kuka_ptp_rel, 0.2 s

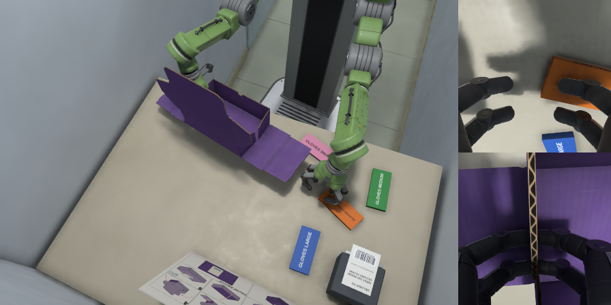R joints 0 -5 65 51 59 -136 -30, 551 -167 81, 9 13 -99, 12 98 14, 0, tips 18 -9 131, 18 4 130, -18 7 130, -18 -7 130. L joints 16 7 55 39 44 -113 -74, 598 315 26, 16 -8 -98, 10 99 -6, 44, tips 18 30 130, 18 -29 131, -18 -30 131, -18 30 130. Torso joints 684. Base. Camera 1049 354 1080, -35 -30 -88, -54 84 -7

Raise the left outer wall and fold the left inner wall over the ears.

R: PTP_REL {A1 0.00, A2 -0.11, A3 -0.11, A4 0.14, A5 -0.12, A6 0.16, A7 -0.12}
L: PTP_REL {A1 -1.74, A2 -1.40, A3 0.90, A4 0.27, A5 0.55, A6 0.03, A7 1.79}
L: GRIP(43.8)
